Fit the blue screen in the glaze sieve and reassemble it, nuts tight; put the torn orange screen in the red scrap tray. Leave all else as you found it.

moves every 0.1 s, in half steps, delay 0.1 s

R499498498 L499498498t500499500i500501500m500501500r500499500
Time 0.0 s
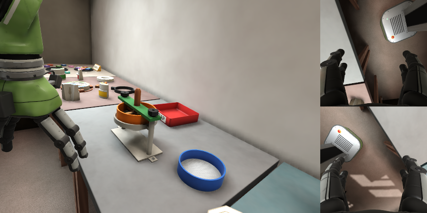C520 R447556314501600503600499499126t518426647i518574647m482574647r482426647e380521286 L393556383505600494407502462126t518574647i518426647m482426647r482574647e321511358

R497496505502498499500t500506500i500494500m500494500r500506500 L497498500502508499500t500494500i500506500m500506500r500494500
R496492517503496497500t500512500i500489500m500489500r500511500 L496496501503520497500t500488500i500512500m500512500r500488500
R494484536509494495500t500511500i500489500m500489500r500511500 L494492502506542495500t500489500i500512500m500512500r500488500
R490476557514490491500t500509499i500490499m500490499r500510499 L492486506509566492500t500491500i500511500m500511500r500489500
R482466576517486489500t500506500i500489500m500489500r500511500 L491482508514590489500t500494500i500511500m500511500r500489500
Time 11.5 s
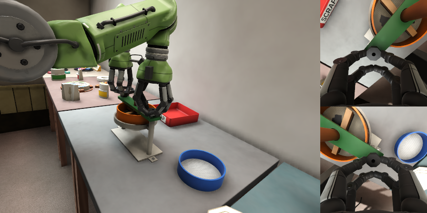C520 R497548363500600500594500466024t518480646i518520646m482505641r482495641e447506308 L465549408500600500474500403024t518520646i518480646m482495640r482505640e397514385

R500498500500502500500t500526488i501464480m500480488r500520488 L500498500500502500500t501474488i499536481m500519489r500481489
R499500498500504500500t500512496i500482494m500490496r500510496 L500498500500504500500t500488496i499517494m500509496r500491496
R497500500502506499500t500499500i500500501m500500501r500500501 L500498500499506498500t500501500i500500501m500500501r500500501
R497500500500508500500i500501500m500501500r500499500 L500498500499508498500i500499500m500499500r500501500
R496500501500522500500t500499499i500501499m500501499r500499499 L500500503500522500500t500501500i500499500m500499500r500501500
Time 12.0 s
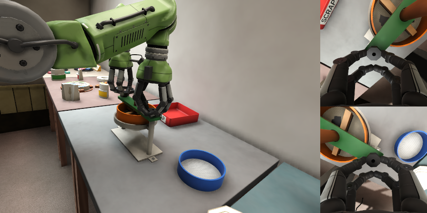C520 R497548363500600500593500463027t518478646i518521647m482506642r482494642e447506308 L465548408500600500471500404027t518522647i518479647m482494642r482506642e397513385

R494500502500540500500t500499500i500501499m500501499r500499499 L499500506500542500500t500501499i500498499m500499499r500501499
R491500505500570500500t500497500i500503500m500503500r500497500 L502500509500570500500t500503500i500497500m500497500r500503500
R488500507500594500500t500493500i500507500m500514503r500486503 L506500511500592500500t500507500i500493500m500486503r500514503
R486500511500606500500t500492500i500506500m500516504r500483504 L509500511502606499500t500507500m500484504r500516504
R489500514500608500500t500496500i500503500m500515504r500485504 L512500508502608499500t500504500i500497500m500485504r500515504
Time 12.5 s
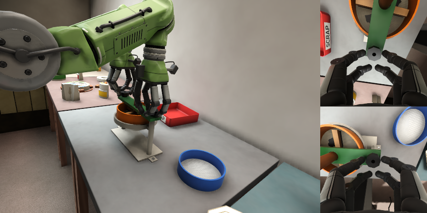C520 R495548365500600500558500419038t518472646i518526647m482514643r482486643e447509309 L467549410500600500424500435038t518528646i518474646m482486643r482514643e398511386

R494500515500608500500t500501500i500501500m500509502r500491502 L514500504500608500500t500499500m500491502r500510502
R497500515500608500500t500503500m500505501r500495501 L515498503500608500500m500495501
R500498516500608500500m500503501 L516498497500608500500m500497501r500503501
R503498516500608500500 L516498495500608500500
R506500513500608500500 L514498491500608500500r500501501e511494501
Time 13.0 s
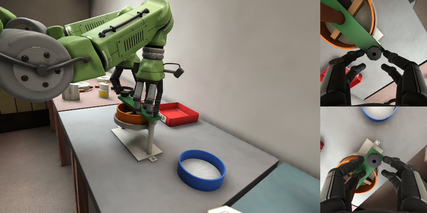C520 R495548369500600500465500406040t518472646i518528646m482527646r482473646e450514313 L471549411500600500404500527041t518528646i518472646m482473646r482527646e401506386

R509500511500608500500m500501500 L512498490502608499500m500499500e510502500
R510498510500608500500 L510498487502606499500e507502499
R512498505500608500500r500499500 L507498484500608500500e506498498
R515498503500608500500 L504500483500608500500e503500497
R516498500500608500500 L502498483500608500500e500500497
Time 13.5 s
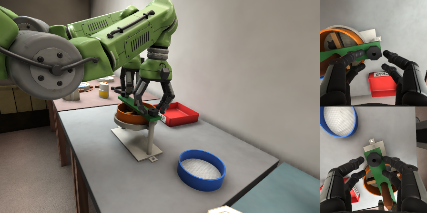C520 R498549372500600500403499477040t518472646i518528646m482528647r482473646e453514316 L474549408500600500468500595040t518528646i518472646m482472646r482528647e403505386

R516498497502608499500 L498498481500608500500e497500497
R513500494499608498500 L495498481500608500500e495502497
R512500490499608498500 L490500482500610500500e493504495
R511498488500610500500 L489498486500610500500e491506495
R509498485502608499500 L484500487500608500500e489506496
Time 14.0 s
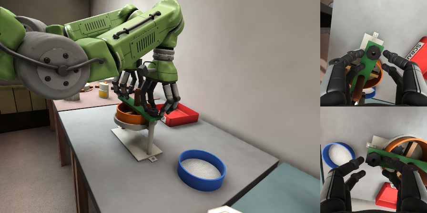C520 R502549371500600500426500568040t518472646i518528646m482528647r482472646e455514317 L473549404500600500561500579040t518528646i518472646m482472646r482528647e401506385

R506498485500608500500 L484500490500608500500e486502496
R503498482500608500500 L484500493500608500500e486502496
R500498482500610500500 L483498496500608500500e486502496
R498500481500610500500 L480500498500610500500e487504497
R495500484500608500500 L481498502500610500500e487506497
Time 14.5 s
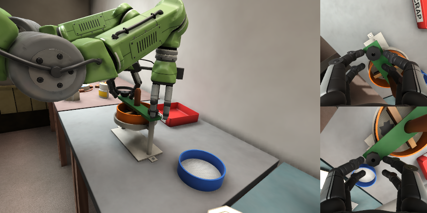C520 R503548367500600500516500599040t518472646i518528646m482528647r482472646e454514315 L469549402500600500600500494040t518528646i518472646m482472646r482528647e398507384

R490500485500608500500 L481500505500608500500e489504499
R489498486500608500500 L484498508500608500500e492502499
R484498487500610500500 L486498511500610500500e493500501
R482498491500606500500 L490500513500606500500e496500501
R485500494500586500500 L493500511500586500500e498496501
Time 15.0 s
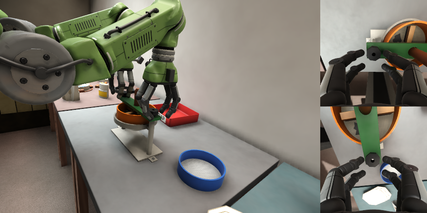C520 R501548363500600500591500542040t518472646i518528646m482528647r482472646e451514312 L466549404500600500550500413040t518528646i518472646m482472646r482528647e395507384

R489500496500564500500 L496500508502564499500
R493500498500536500500 L497500505502536499500
Re496474495
hold
L499498498
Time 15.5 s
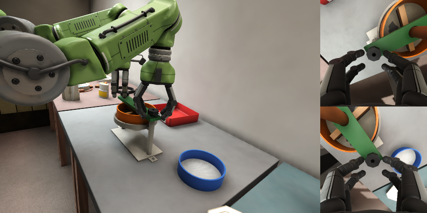C520 R499549363500600500600500504040t518472646i518528646m482528647r482472646e450514311 L465549406501600500513500401040t518528646i518472646m482472646r482528647e394506384

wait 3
L497498497
R497498500
hold
R497498497
hold
R499498498t500505500i500495500m500494500r500505500 Lt500495500i500505500m500505500r500494500
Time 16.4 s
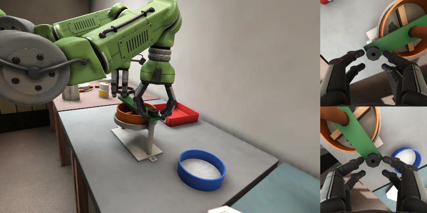C520 R499548363500600500600500504040t518472646i518528646m482528647r482472646e450514310 L465549406501600500513500401040t518528646i518472646m482472646r482528647e394506384

R497498500500498500500t500511500i500489500m500489500r500510500 L497498500500498500500t500489500i500511500m500511500r500489500
Rt500511500i500489500m500489500r500511500 Lt500489500i500512500m500511500r500489500
R499500498500496500500t500502499i500496499m500496499r500503499e499490498 L499500498500498500500t500497499i500506499m500505499r500494498
Rt500506497i500490496m500493496r500507497 L499500498500496500500t500493496i500512495m500509496r500491495
R500500500500498500500t500511494i500482492m500487493r500512494 Lt500487494i500519492m500514493r500486493
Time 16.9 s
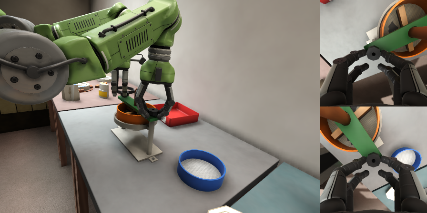C520 R499548363500600500600500506029t518477647i518523647m482518647r482482646e450513310 L465548406501600500514500401029t518522647i518477648m482482646r482517646e394506384

R502500499500488500500t500512495i500482493m500487494r500513495 L497500497500488500500i500519492
R503498497500470500500t500515495i500480493m500489496r500511496 L499498493500470500500t500485496i500520493m500510497r500490497
R507496499499442498500t500511497i500487496m500500501r500500501 L501498489500442500500t500485495m500504499r500495499
R511496504502412499500t500508498i500490497m500505503r500495502 L504498486500414500500
R514498507502396499500t500509498i500487497m500503502r500498502 L507498484500396500500
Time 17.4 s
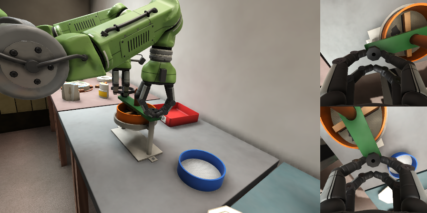C520 R500549363500600500596500528027t519478646i518521646m482506641r482493641e450511310 L465549405500600500537500407027t518521646i518478646m482493641r482506641e394507383

R513498510500390500500t500511497i500485495m500499500r500501500 L511498486500388500500
R510498512500388500500t500513496i500484494m500495498r500505498 L512498490500388500500
R507498515502388499500t500514495i500482493m500494497r500506497 L515498493499388498500
R503498516502388499500t500515495i500481493m500495498r500505498 L515498496499388498500
R498498517502386499500e506490511 L514498499500386500500
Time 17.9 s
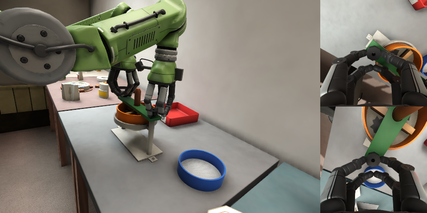C520 R503548366500600500530500595026t519478646i518521646m482506641r482493642e452507312 L469549402500600500598500479027t518521646i518478646m482493641r482506641e398513384

R496498517500388500500e506496511 L515498503498388501500
R491498515500388500500e503498510 L515498506500388500500
R489498512500388500500e501498507 L512498508500388500500
R486498511502388499500e498500504 L509498511499388498500
R484498508502388499500e496500501 L506498513499388498500
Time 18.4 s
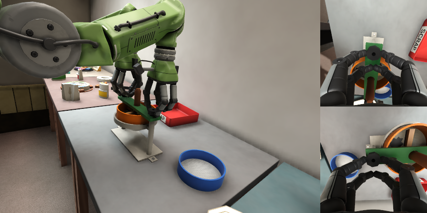C520 R502548371500600500435500576026t519479646i518521646m482506642r482493642e453505315 L473548403500600500570500572027t518521646i518479646m482493641r482506641e403514385

R483498504500388500500e494502499 L504498515500388500500
R483498501500386500500e496502498 L500498516500386500500
R480498498500386500500e493506495 L497498515500386500500
R482498494500388500500e492504494 L493498514500388500500
R482498491500388500500e491504492 L490498513500388500500
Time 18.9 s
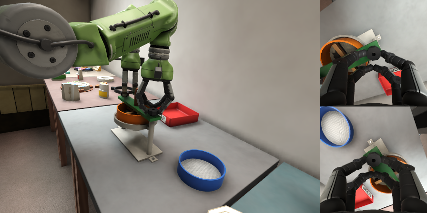C520 R498548372500600500401500484026t519479646i518522646m482506642r482493642e451506314 L474548408500600500475500597026t518521646i518479646m482493641r482506641e405514387

R486498489500388500500t499513495i501480492e491502489 L486498511500388500500
R487498485500388500500i501479492e491502489 L484498508500388500500
R490498482500388500500i501479492e493502488 L484498505500388500500
R493498482500386500500i501480492e493502488 L481498502500386500500
R498498481500386500500i501480492e494504489 L482498500500386500500
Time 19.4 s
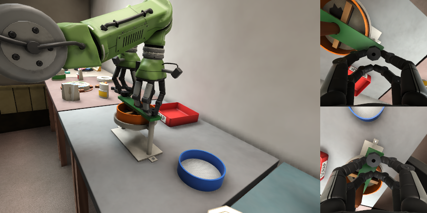C520 R494548369500600500461500408026t518479646i518521646m482506642r482493642e448506311 L471548411500600500405500531027t518521646i518478646m482493641r482506641e403514387

R502498480500386500500i501479492e495504491 L481498495500388500500
R505498481500388500500i501480492e495502491 L482498491499388498500
R507498484502388499500i501480493e496496493 L484500490499388498500
R511498486502386499500 L487498487500386500500
R514498489500386500500e502490499 L489498483500386500500
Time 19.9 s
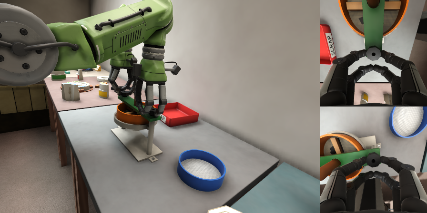C520 R495548365500600500557500418026t518479646i518521646m482506642r482493642e447507308 L466548410501600500424500436026t518521646i518478646m482493641r482506641e399514386

R512498493500412500500 L494498487500412500500
R506498498500456500500 L496498493500456500500
R502498499
hold
hold
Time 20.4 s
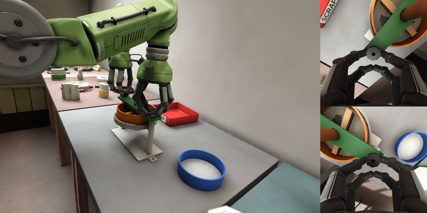C520 R497548363499600500594501466026t518478646i518521646m482506642r482493642e447505308 L465548408500600501474501403026t518521646i518478646m482493641r482506641e397514385

Rt500507498i501490497m500498499r500502499 Lt500493498i500511497m500502499r500498499
R497498500499504498500t500501500i500500501m500499500r500501500 L500498500500504500500t500499500i500501500m500501500r500499500
R497498500499506498500t500499500i500501500m500501500r500499500 L500498500500506500500t500501500i500499500m500499500r500501500
R497500500500510500500t500499500i500502500m500502500r500498500 L498500501500508500500t500501500i500498500m500498500r500502500
R494500499500522500500t500498499i500502499m500503500r500497500 L498500501500522500500t500502500i500498500m500498500r500503500
R493500501500542500500t500498499i500502499m500503500r500497500 L499500506500540500500t500502499i500498499m500497500r500503500
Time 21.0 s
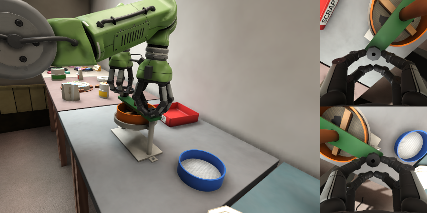C520 R497548363500600500593500462030t518476647i518522647m482507642r482492642e447505308 L465548408500600500470500404031t518523647i518476647m482492642r482507642e397513385

R488498505500570500500t500494500i500506500m500514503r500487503 L502498509500568500500t500506500i500495500m500487503r500514503
R486498509500594500500t500494500i500505500m500516503r500485503 L506498511500594500500i500496500m500485504r500516504
R487498513502604499500t500497501i500503501m500515504r500486504 L509498511500606500500t500503500i500498500m500486503r500515503
R489500514500608500500t500501500r500491502 L512500508500608500500t501500500m500491502r500509502
R493500516500608500500m500505501 L515500506500608500500r500505501
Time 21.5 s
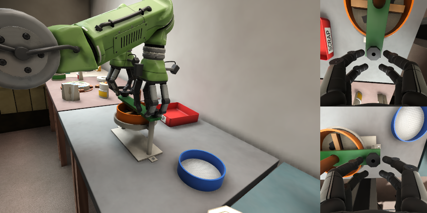C520 R495548366500600500541500409042t518470647i518528646m482524645r482476646e448510310 L467548411500600500413500451041t518529647i518472647m482476645r482524645e399509386

R497498515500608500500m500503501 L515500503500608500500t500499500m500497501r500503501
R501498514500608500500 L514498499500608500500
R504498515500608500500 L515498496502608499500
R506500513500608500500r500499501 L514498491502608499500e508492501
R507500512500608500500 L512498490500608500500e511500501
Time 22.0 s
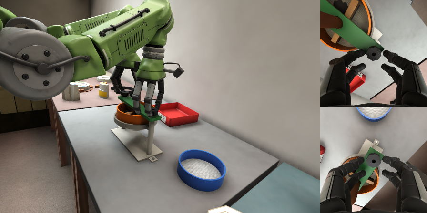C520 R495548370500600500456500410040t518472646i518528647m482528647r482473646e450513313 L471548411500600500407500536040t518528647i518472646m482473646r482527646e401505386

R510498510500608500500 L510498487500608500500e510502500
R514498507500608500500 L507498484500608500500e506498498
R515498503500608500500 L504498483500608500500e503498497
R516498500500610500500 L502498483500608500500e500502497
R515500496500608500500 L498500481500608500500e497504497
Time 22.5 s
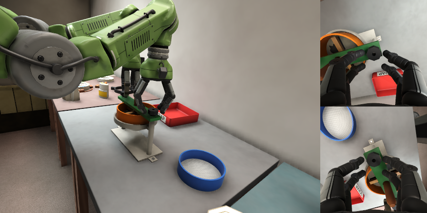C520 R498548372499600500401499486040t518472646i518528647m482528647r482472647e453513316 L474548408500600500478500598040t518528647i518472646m482473646r482527646e403505386

R513500494499608498500 L495500481500608500500e493502495
R514498491499608498500 L492498484500608500500e492502496
R511498488502608499500 L490498485500608500500e491504495
R509498485502608499500 L486500486500608500500e489506496
R506498485500608500500 L483500488500608500500e486504496
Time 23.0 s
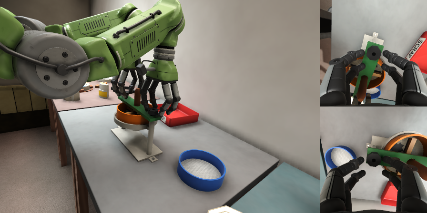C520 R502548370500600500434500575040t518472646i518528647m482528647r482472647e455514317 L473548404500600500569500573040t518528647i518472646m482473646r482527646e401506385

R503498482500608500500 L482498494500608500500e486504496
R500500482500608500500 L482498497500608500500e487502497
R496500483500608500500 L482498500500608500500e487502497
R493498482500608500500 L481500502500608500500e487502497
R490498485500608500500 L484500505500608500500e489502499
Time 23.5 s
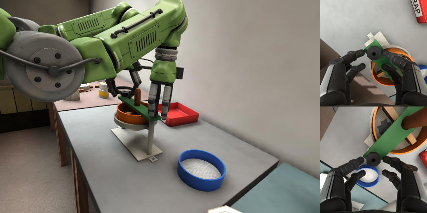C520 R503548366500600500525500597040t518472646i518528647m482528647r482472647e453514314 L469548402500600500599500484040t518528647i518472646m482473646r482527646e397507384

R489500486500608500500 L484500508500610500500e492502499
R486500489500608500500 L486498511500610500500e494502499
R484500490500606500500 L489500512500606500500e496496501
R485498494500588500500 L493500511500586500500e496490501
R487500497500564500500 L496500508500564500500e498494501
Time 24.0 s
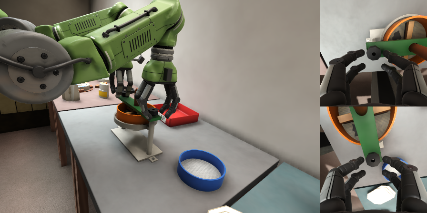C520 R500548363500600500594500534040t518472646i518528647m482528647r482472647e451514311 L465548405500600500542500409040t518528647i518472646m482473646r482527646e394507384

R493500501500536500500 L497498505502536499500e501500502
R497500500
L499498498
hold
Rt500502500i500497500m500497500r500504500 Lt500497500i500502500m500502500r500498500
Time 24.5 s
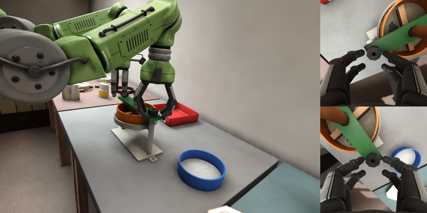C520 R499548363500600500600500504040t518472646i518528647m482528647r482472647e450514311 L465548406500600500513500401040t518528647i518472646m482473646r482527646e394506384

R499498498500498500500t500508500i500491500m500491500r500509500 Lt500492500i500508500m500508500r500492500
Rt500512500i500489500m500488500r500511500 L497498500500498500500t500491500i500509500m500508500r500492500
R497498500500496500500t500502500i500496499m500496499r500505499 L497498500500496500500t500496499i500506499m500506499r500494499
Rt501505498i500491497m500492497r500509497 Lt500492497i500512496m500511496r500489496
R499500498t501510496i500483493m500487494r500514494 L499500498500496500500t500487494i500519492m500517493r500483493
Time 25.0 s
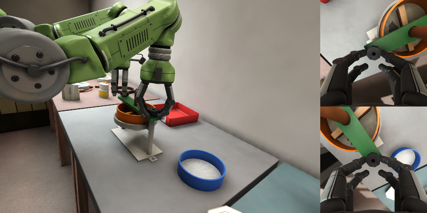C520 R499548363500600500600500506029t518477647i518522647m482519646r482481647e450513311 L465548406500600500515500401028t518522647i518478647m482480646r482520646e394506384

R499500498500494500500t500510496 L499500498500494500500
R502498499500478500500t500505498i500491497m500498499r500502499 L499498496500478500500t500485495i500520493m500511496r500489496
R506498501500458500500t500504499i500493498m500506502r500494502 L499498493500458500500m500505499r500495499
R510498502500428500500 L503498487500428500500
R512498505500402500500 L506498485500402500500
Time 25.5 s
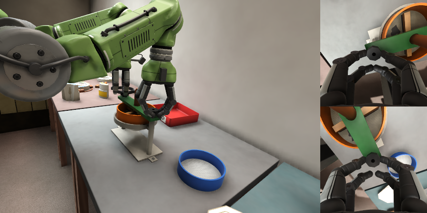C520 R500548363500600500593500536027t519477646i518521646m482513644r482488644e451512311 L465548405500600500544500410026t518521646i518479646m482494641r482506641e395508384

R512498508500390500500t500506498m500501500r500499500e504492505 L509498485500390500500e511510501
R512498511502388499500m500499500r500501500e505500506 L511498488500388500500e511502501
R509498514502388499500t499507498i501490497m500497499r500503499e505504506 L514498491500388500500e513496503
R504498515500386500500t499508497i501488495m500495498r500505498e505504506 L515498493500386500500e515498503
R501498517500386500500t499509497i501486495m500494498r500506498e506502508 L516498497499386498500e515498503
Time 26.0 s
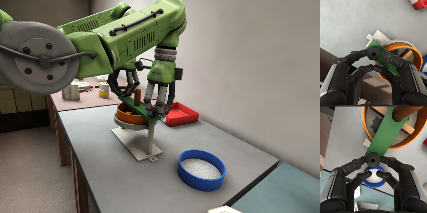C520 R503548366500600500530500595027t519478646i518521646m482513643r482488644e452511313 L468548402500600500598500479026t518521646i518479646m482494642r482506642e397509384

R498498517500388500500t500511496i501484494m500494498r500506497e505502506 L514498501499388498500e514498504
R494496515500388500500t500512496i501482494m500494498r500506498e504502507 L514498504500388500500e515496506
R491496515500388500500i501482493r500504498 L514498507500388500500e515496506
R489498512500388500500t500514496i501479493m500494498r500506498e501490504 L512498511500386500500e512496505
R485498510500388500500i501479492e500498503 L509498514500386500500e511496507
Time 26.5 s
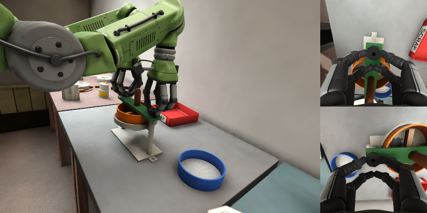C520 R502548371500600500435500576026t518479646i518521646m482507642r482494641e454510316 L473548403500600500570500571026t518521646i518479646m482494642r482506642e401508385

R482496507500386500500e500504503 L504498515500386500500e509498505
R483498504500386500500e498504501 L501498514500388500500e507500505
R482498500500388500500e497504500 L497498515500388500500e504500505
R482498497500388500500t500512496i501481494m500496499r500503499e497504500 L494498515500386500500e501500504
R482498494502386499500t500513495i501479492m500494498r500505498 L491498515500388500500e498500504
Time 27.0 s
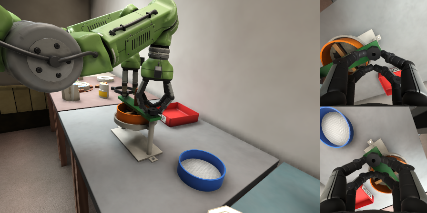C520 R497548372500600500403500475026t519479646i518521646m482507642r482494642e452511315 L474548408500600500466500594026t518521646i518479646m482494642r482506642e403508386

R484498490502386499500i501478492e492496491 L487498513500388500500e494500502
R486498486500388500500i501477491e495502494 L485498510500388500500e490500500
R489498483500388500500i502478492 L484498508500388500500e492504499
R492498484500386500500i502478491e494496489 L483498504500388500500e489504499
R495498481500388500500i502478491e496502495 L480498501500388500500e486502496
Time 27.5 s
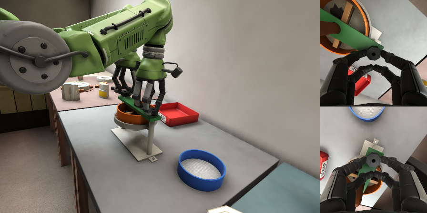C520 R494548369500600500461500408026t519480646i518521647m482506642r482494642e449511312 L471548411500600500405500531026t518521646i518479646m482494642r482506642e402508387

R499498480500388500500i502478492e499508496 L480498498500386500500e486500496
R502498480500388500500i502478492e499506496 L482500494500388500500e486502496
R506498482500386500500i502478492 L482498491500388500500e488504495
R510498484500386500500i502478492e498492494 L486498489500388500500e491510495
R513498487500388500500i502479492 L489500486500388500500e495516497
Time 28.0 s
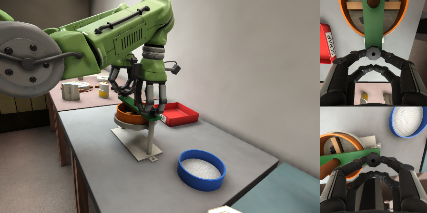C520 R495548365500600500558500419026t518479646i518521646m482506642r482494642e448511310 L466548410500600500424500435026t518520646i518479646m482494642r482506642e398509385

R512498490502396499500i502479492 L490498485500394500500
R509498495502432499500t500514495i502480493 L494498489500432500500
Ri502479492
Rt500512496i502483494m500498499r500503499 L499500498
Rt500514495i502481493m500496498r500505498
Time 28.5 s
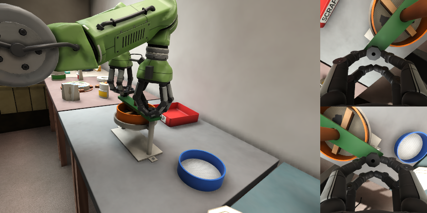C520 R497548363500600500594500466026t518478646i518520646m482506642r482494642e447507308 L465548408500600501474501403026t518520646i518479646m482494642r482506642e397512385

R497498500500500500500i502480492m500495497
Ri502480492r500506497
Rt500512496i502483494m500497499r500503499
Rt500508498i502489497m500501500r500500501 Lt500490497i499516495m500503499r500497499
R497498500500502500500t500503499i501496499m500499500r500500501 Lt500497499i500505499m500501500r500499500
R497498500500504500500t500499500i500501500m500500499r500500499 L498498501500504500500t500501500i500499500m500499500r500501500
R497500500500506500500t500499500m500501500r500499499 Lt500501500i500499500m500499500r500501500
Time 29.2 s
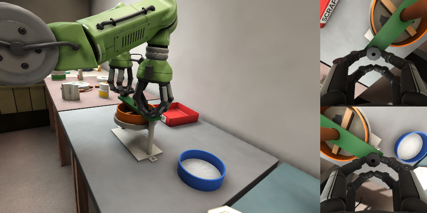C520 R497548363500600500594500466027t518478647i518521647m482508642r482493643e447507308 L465548408500600501474500403026t518521647i518478647m482493642r482507642e397512385

R497500500500508500500t500498500i500501500r500498500 L500500500500508500500t500501500i500498500m500498500r500502500
R496498501500520500500t500498499i500502499m500502500r500497500e499492498 L500500503500522500500t500502500i500498500m500497500r500503500e501502502
R493498501500540500500t500494499i500505499m500508501r500492501 L499500506500542500500t500505500i500495500m500491501r500509501
R488500505500568500500t500495500i500506500m500515503r500485503 L502498509500572500500t500506500i500495500m500485503r500515503
R486500509500590500500t500498500i500504500m500515503r500485503 L506498511500598500500t500504500i500497500m500485504r500515504
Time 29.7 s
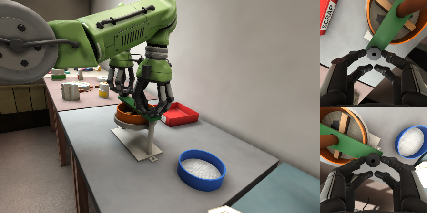C520 R496548363500600500587500450034t518474646i518524646m482510642r482490642e447506308 L465548409500600500458500409034t518525647i518475647m482489642r482511642e397512385

R487498513500602500500t500500501m500512503r500488503 L512498511500610500500t500501500m500489503r500511503
R490498513500606500500m500507502r500493502 L515500509500612500500m500493502r500506502
R493500514500606500500m500504501r500496501 L515498506500612500500r500504501
R497500515500606500500 L515498503500610500500
R500498516500606500500 L516498497500612500500
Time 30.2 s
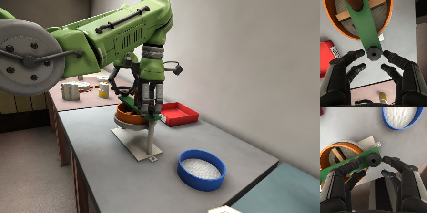C520 R494548367500600500516500401040t518472647i518528646m482526646r482474646e448511310 L469548411500600500402500482040t518528647i518472647m482473646r482526646e400507386

R501498514500606500500r500499500 L515498493500612500500e511494501
R506498513500604500500 L514498491500612497500e511502501
R507498512500606500500 L513498487500612497500e508502501
R510498510500606500500 L510498484500612500500e507498499
R512500508500606500500 L507500484500612500500e506498498
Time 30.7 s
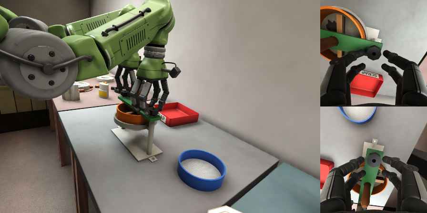C520 R496548371500600500429500430040t518472647i518528646m482527646r482472646e451513314 L473548410501600500432500574040t518528647i518472647m482473647r482528647e402505386

R514500504500604500500 L503500482500612500500e503500497
R514498501500606500500 L500498482500612500500e499502496
R516498497500606500500 L495498481500612500500e496502495
R515498496500606500500 L493498482500612500500e493500495
R512498493499606498500 L489500483500612500500e491502495
